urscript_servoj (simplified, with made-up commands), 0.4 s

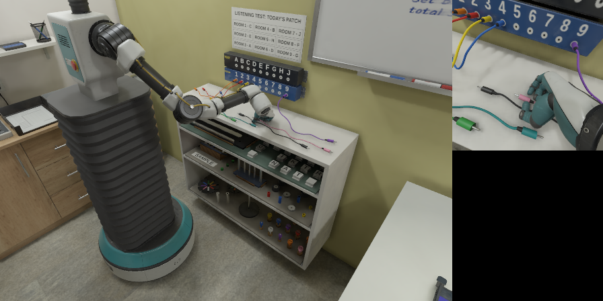R joints 19 39 71 70 -59 -13, 518 -424 856, 4 43 -90, 100 1 5, 8, tips 19 30 106, 18 64 108, 6 43 74, -10 40 66, -21 39 60. Torso joints 408. Base. Camera -459 -1155 1549, 58 57 -58, 68 -73 -3
servoj([0.3265, 0.6770, 1.2325, 1.2276, -1.0326, -0.2354])
rq_move(234)
set_thumb([0.019, 0.030, 0.106])
set_index([0.018, 0.064, 0.108])
set_middle([0.006, 0.043, 0.074])
set_ring([-0.010, 0.040, 0.066])
set_little([-0.021, 0.039, 0.060])
set_torso([0.408])
set_base([0.000, 0.000, 0.0000])

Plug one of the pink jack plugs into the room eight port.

servoj([0.3247, 0.6729, 1.2222, 1.2312, -1.0254, -0.2473])
rq_move(252)
set_thumb([0.018, 0.035, 0.106])
set_index([0.019, 0.059, 0.108])
set_little([-0.021, 0.039, 0.059])
set_base([0.000, 0.000, 0.0002])
